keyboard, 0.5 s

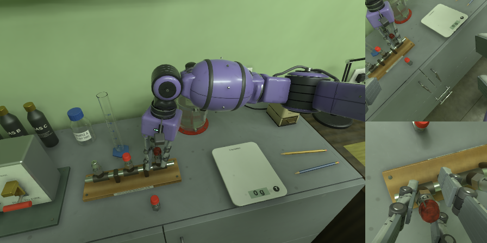R -90 502 410, -18 98 -12, -96 -15 23, 25. L -33 254 40, 22 63 75, 92 13 -38, 128. Camera 1456, -2 66 75, 100 3 0

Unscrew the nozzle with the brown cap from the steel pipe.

R> d5 f1 i4 q26 l4 x25
